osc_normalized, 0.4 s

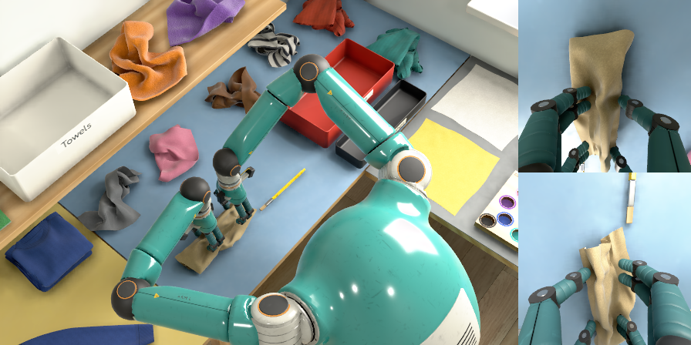R 462 -25 37, 0 -1 -100, -100 2 0, 39, tips 0 -29 145, 12 27 147, -12 27 146. L 467 87 38, 1 -1 -100, 100 -1 1, 38, tips 0 28 146, 12 -27 146, -12 -27 146. Base. Camera -264 627 1614, 39 -41 -82, -76 -65 -4

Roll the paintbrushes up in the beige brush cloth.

[-0.003, -0.014, 0.052, 0.000, 0.000, 0.000, 0.33, 0.000, 0.000, 0.000, 0.000, 0.012, 0.000, 0.000, 0.012, 0.000, -0.008, 0.005, 0.052, 0.000, 0.000, 0.000, 0.32, 0.000, 0.013, 0.000, 0.000, -0.013, 0.000, 0.000, -0.012, 0.000, 0.000, 0.000, 0.000]
